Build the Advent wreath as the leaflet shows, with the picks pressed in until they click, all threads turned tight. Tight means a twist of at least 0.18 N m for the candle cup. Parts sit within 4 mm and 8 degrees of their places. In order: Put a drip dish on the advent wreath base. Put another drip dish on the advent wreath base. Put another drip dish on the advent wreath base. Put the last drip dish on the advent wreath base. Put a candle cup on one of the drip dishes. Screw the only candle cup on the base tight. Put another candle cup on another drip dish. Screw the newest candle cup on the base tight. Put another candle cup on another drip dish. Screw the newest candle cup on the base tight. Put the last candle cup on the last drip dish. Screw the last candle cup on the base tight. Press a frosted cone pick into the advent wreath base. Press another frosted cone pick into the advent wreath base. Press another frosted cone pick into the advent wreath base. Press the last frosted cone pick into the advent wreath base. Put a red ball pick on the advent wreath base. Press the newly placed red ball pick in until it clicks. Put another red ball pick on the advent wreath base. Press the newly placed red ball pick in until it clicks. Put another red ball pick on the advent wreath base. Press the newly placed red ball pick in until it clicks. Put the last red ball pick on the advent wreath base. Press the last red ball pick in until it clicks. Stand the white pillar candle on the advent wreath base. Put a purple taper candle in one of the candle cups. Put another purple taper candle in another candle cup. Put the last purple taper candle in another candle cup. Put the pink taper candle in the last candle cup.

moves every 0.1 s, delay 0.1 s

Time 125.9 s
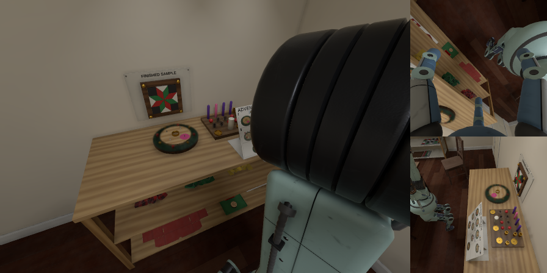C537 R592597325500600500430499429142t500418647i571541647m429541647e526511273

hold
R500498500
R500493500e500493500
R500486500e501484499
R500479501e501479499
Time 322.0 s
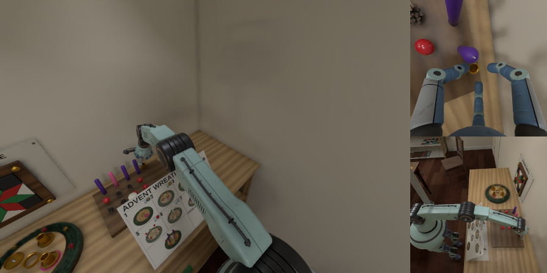C537 R406671418466593515494481598040t500472647i524513646m476514646e478586343

R500525500
R500518501
R500510500
hold
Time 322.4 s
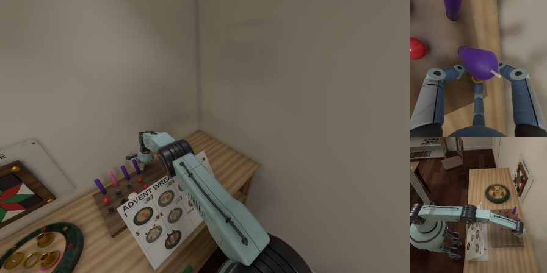C537 R406680418466593515494482598040t500472647i524513646m476514646e477591344

R500500500
hold
R501499500
R500492500
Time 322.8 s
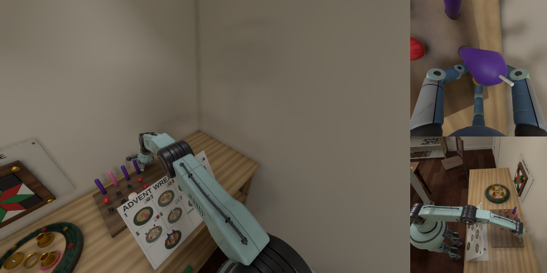C537 R406681418466593515494481598040t500472647i524513646m476514646e477592344

R500483500
R500474500
R501470499
R500473500
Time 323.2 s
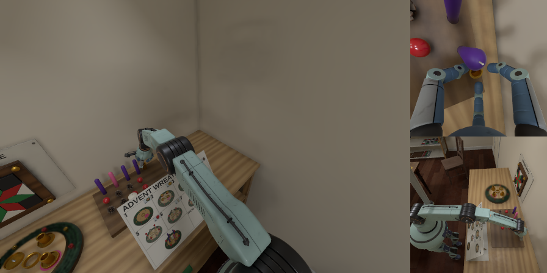C537 R406672418466593516494481598040t500472647i524513646m476514646e477587343

R500480500
R500490500
hold
hold
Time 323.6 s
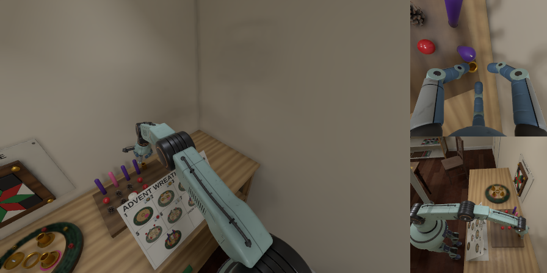C537 R406665418466593515494481598040t500472647i524513646m476514646e478581342

hold
R500510500
R500520500
R499527500
R499529500
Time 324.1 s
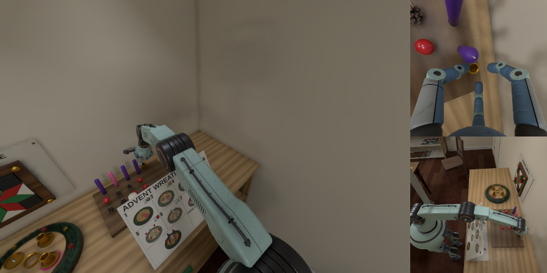C537 R406669418466593515494481598040t500472647i524513646m476514646e478584343

R500526500
R500519500
R500510500
R500504500
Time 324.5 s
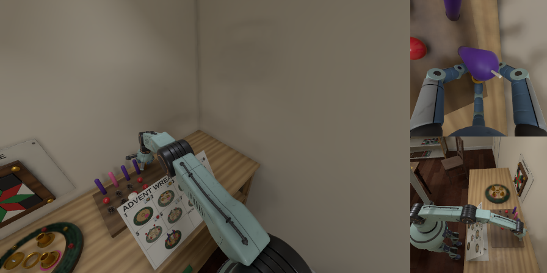C537 R406680418466593515494482598040t500472647i524513646m476514646e477591344

hold
hold
Rt500506500i496498501m504498501
hold
Rt500506500i496498500m504497500
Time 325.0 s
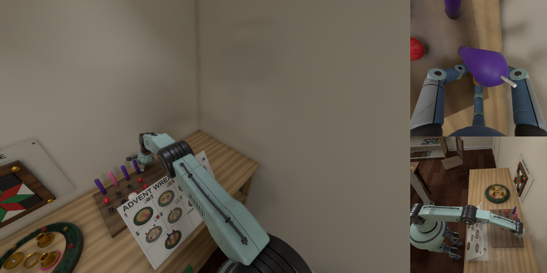C537 R406681418466593515494481598036t500475647i523513647m477514647e477592344

Rt500506500i495497500m505497500
Rt500506500i495497500m505497500
Rt500500499i495498500m505497500
Rt500504498i495497497m505496497
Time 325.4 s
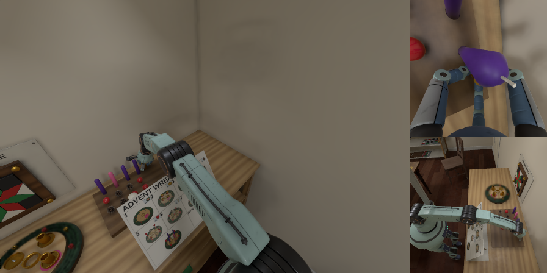C537 R406681418466593515494481598027t500480648i519511648m481512648e477592344

Rt500511495i486493493m513492493
Rt500518492i480489488m520488488
Rt500519491i479489487m522487487
R500498500
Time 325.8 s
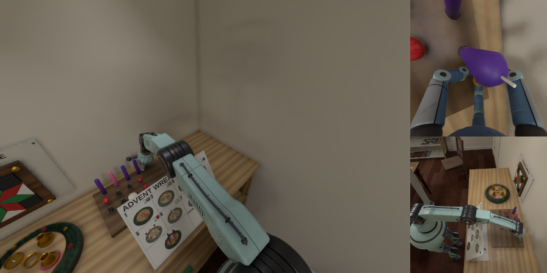C537 R406681418466593515494481598023t500481646i517509646m482511647e477592344

R500491500i480489489
R500481500i481490490
R500466499t500514493i484492492m518487489
R500456498500498499500t500512494i486493493m516488490
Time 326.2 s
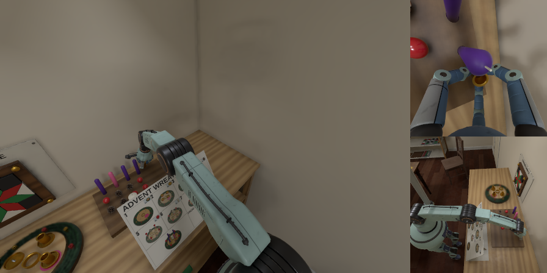C537 R406676417466593515494481598023t500482646i516509645m482511647e477589343

R499447498500492498500t500514493i484492492m518487489
R499446496500485497500t500516492i482491490m521486487
R498451494500483497500t500517492i481491490
R496462490500485498500
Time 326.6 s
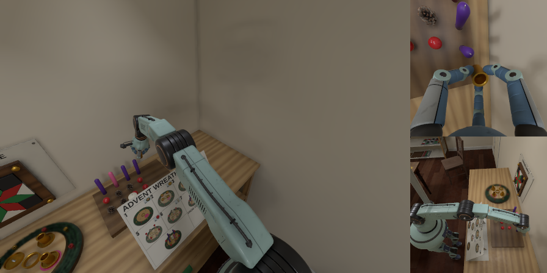C537 R405651416467594510476481595023t500481646i516508645m482511647e479578342

R493477485499488498500m521485486
R491488480499489498500
R486493471499486498500
R483493462499483498500
